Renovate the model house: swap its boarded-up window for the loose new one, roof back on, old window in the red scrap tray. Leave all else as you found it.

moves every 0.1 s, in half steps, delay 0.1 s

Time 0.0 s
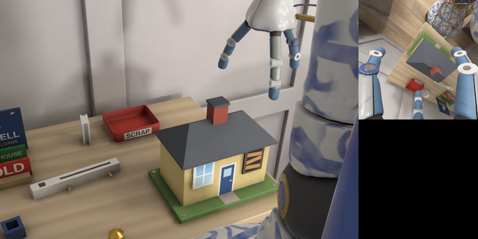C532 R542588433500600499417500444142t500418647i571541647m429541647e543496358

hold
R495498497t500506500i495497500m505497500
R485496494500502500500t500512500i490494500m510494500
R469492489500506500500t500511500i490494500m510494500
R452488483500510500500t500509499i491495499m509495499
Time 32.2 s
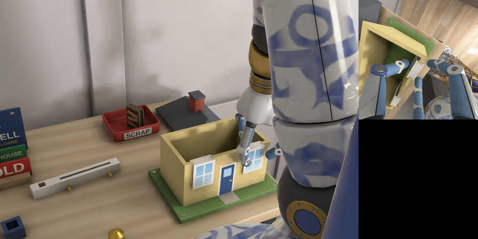C532 R540624418499600506543506410044t500469647i526515646m474515646e524500364

R499472502500498500500
R497454505500492500500
R496442511498482499500
R491446523499464497500
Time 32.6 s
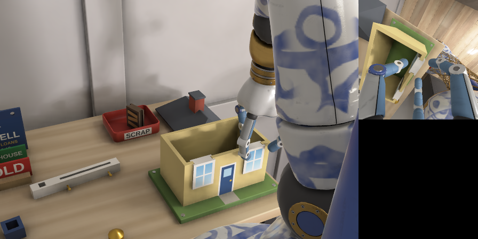C532 R539616419499600506547506412052t500466647i529517646m471517647e527497357

R483460536499446497500
R480474546499432495500
R479484551499424495500
R478486552500420496500
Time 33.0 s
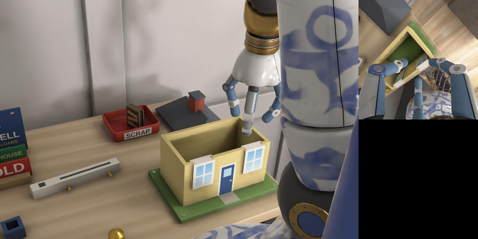C532 R536608427500600505581503441052t500466647i530517646m470517647e526498360

R477488551500420496500
R477492551499420497500
R477494554499420497500
R477496554499420497500
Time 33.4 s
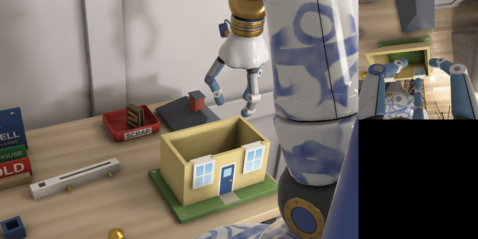C532 R531606439500600503600500499052t500466647i530517646m470517647e524502369

R477498551499422497500
R479502551501422498500
R479504551501420498500
R478506552499420497500
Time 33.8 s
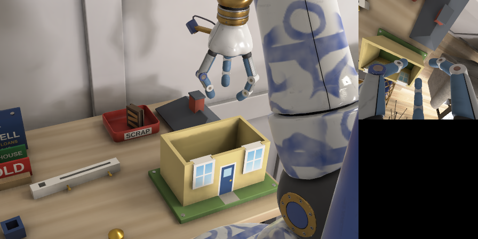C532 R526606450500600502582499557052t500466647i530517646m470517647e523507378

R477510551499422497500
R478514552501420498500
R478516552501422498500
R477518551500422500500
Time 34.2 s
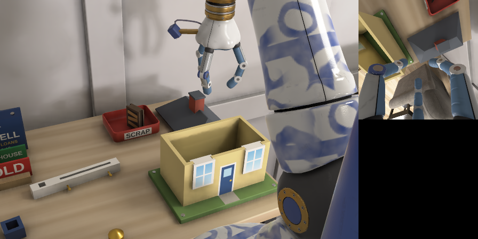C532 R521609462501600501535499594052t500466647i530517646m470517647e523514388

R478520550500422500500
R480518549500424500500
R481516544500430500500
R485516533501448498500
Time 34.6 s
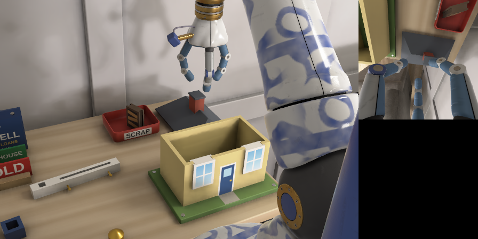C532 R516613473500600500477500597052t500466647i530517646m470517647e525523398

R490516522500466500500
R494514510500482500500
R500514504
R500508500502500501500
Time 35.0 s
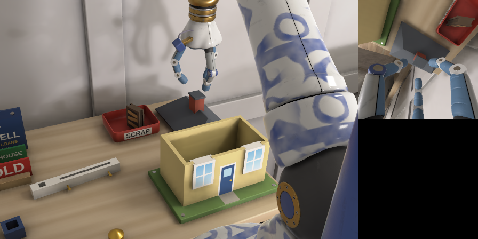C532 R514616478501600500455500589052t500466647i530517646m470517647e525527402

R500504500
R500502500
hold
hold
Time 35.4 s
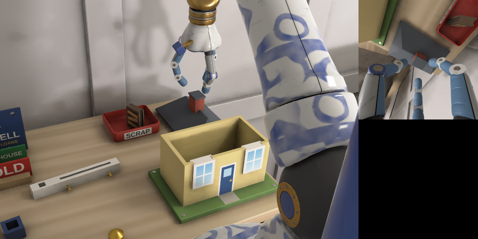C532 R514617478500600500455500589052t500466647i530517646m470517647e525527402

hold
R500510500
R498524499
R498538499
R498544499500498500500t500503500i498499500m502499500
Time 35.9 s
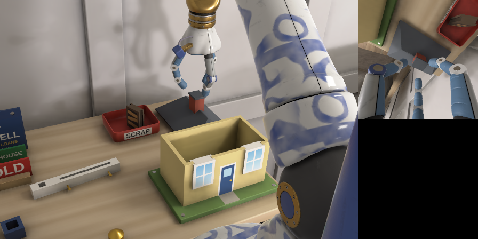C532 R514621477500600500455500589052t500466647i530517646m470517647e525529403

R500536500t500505500i496498500m504497500
R500526500500500500500t500505500
R500512500t500505500i497498500m504498500
Rt500505500i497498500m504498500
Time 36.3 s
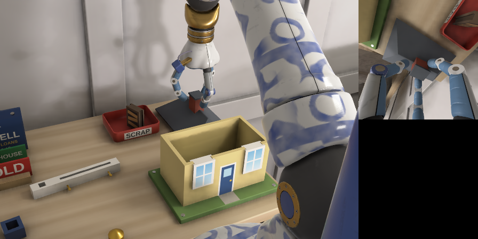C532 R514628477500600500455500589044t500471647i526515646m474515646e524531404

R500500500t500505500i497498500m504498500
Rt500505500i497498500m504498500
Rt500505500i497498500m504498500
Rt500505500i497498500m504498500
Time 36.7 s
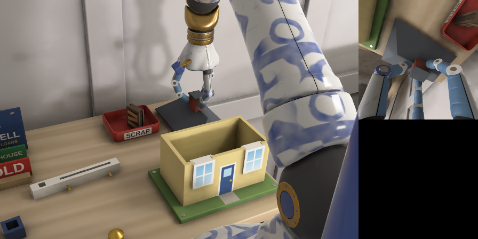C532 R514629478500600500455500589034t500477647i523513646m478513647e524531405

Rt500505500i497498501m499500500
Rt500505500i497498501m499501500
Rt500501500i496498500
Rt500499500i495497500
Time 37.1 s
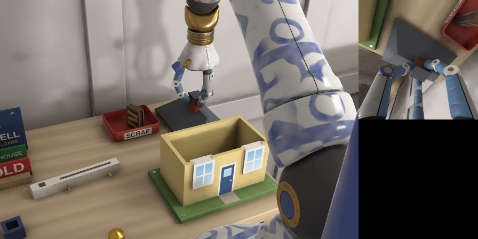C532 R514628477500600500455500589028t500483647i520511647m478513647e524531404

Rt500501500i498500500m501499500
Rt500505498i494497497m506496498
Rt500508497i492496496m509495497
Ri492495496m509495496
Rt500507497i491495496m510495496
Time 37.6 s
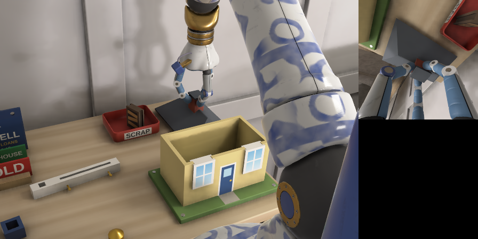C532 R514629478500600500455500589023t500485646i517509646m479511647e524531405

Rt500507497i489495495m512495495
R500496500
R500486500
R501470498
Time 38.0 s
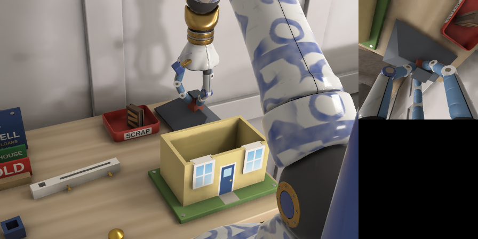C532 R514627478500600500455500589021t500487645i517508646m480511646e524531404

R499446497500498500500i488496494
R500422496t500506497i487496494m513495494
R501398494500496500500t500507496i486495493m515494493
R501386491498492499500t500508495i484495492m516494492
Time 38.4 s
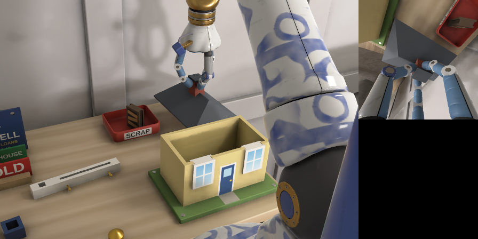C532 R514611477500600501453499588020t500487645i517508646m480511646e526524400

R503402483497484501500t500508496i483494492m517493492
R505428473499476502500
R508454458499464502500m517494492
R510474448497456501500i483495491
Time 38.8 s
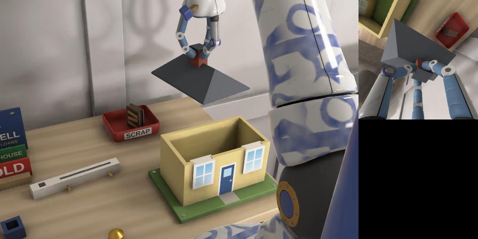C532 R515594471499600500437499578020t500488645i517508646m480511646e529516392

R509488445497452501500
R509494445499450502500
R509494445499450502500
R509494445499452502500
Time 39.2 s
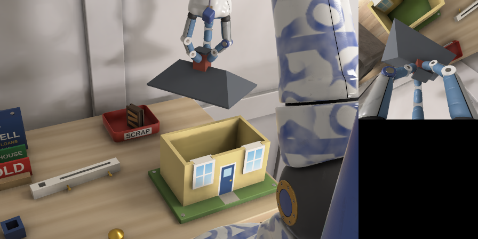C532 R517593458498600499413499549020t500488645i516508646m480511646e533507382

R510496443499452502500m518495492
R509496445499452502500
R509496445499452502500
R509496445499452502500i482496492
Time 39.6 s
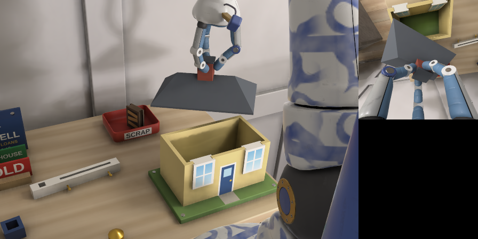C532 R519592446497600498401497513020t500488645i517508646m480511646e537501373

R509498445501450503500
R509500445501452503500
R509500445499452502500t500506497
R510502448499454502500
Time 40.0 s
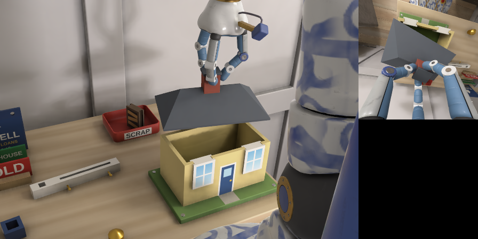C532 R521592433496600497403495476020t500488645i517509646m480511646e540497362

R507510457499462502500m518494491
R506516471499474502500
R502516485500488500500
R500512496500496500500i481496491
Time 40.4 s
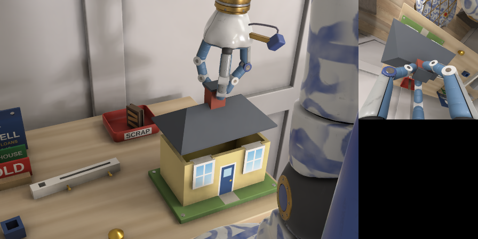C532 R522595426495600497410494456020t500488645i517509646m480511646e541496358

R500508500t500505497
R501504503t500505498
Ri482497492m518495492
R500500500
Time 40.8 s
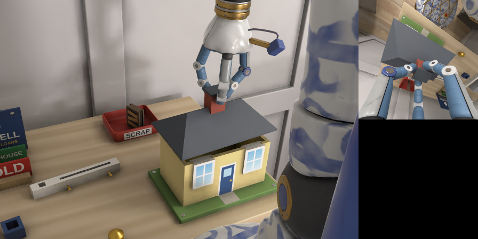C532 R522597427495600496411494456020t500488645i517509646m480511646e541496359

Rm519495491
hold
hold
R501500498
R504504498500502500500t500504498
